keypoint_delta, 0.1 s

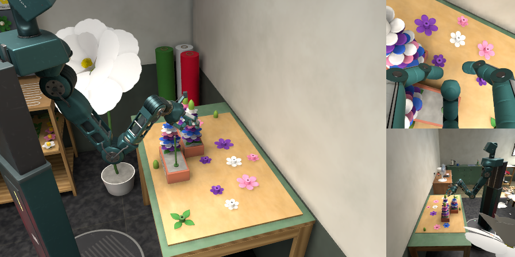R -17 754 1156, 62 76 17, 16 9 -98, 32, tips 0 -21 144, 26 15 153, 19 -11 99. Base. Camera 1731, -1 55 84, 100 1 0

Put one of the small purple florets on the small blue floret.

R532515483485497525502499520t500501500i501500501m500500500 B500500500
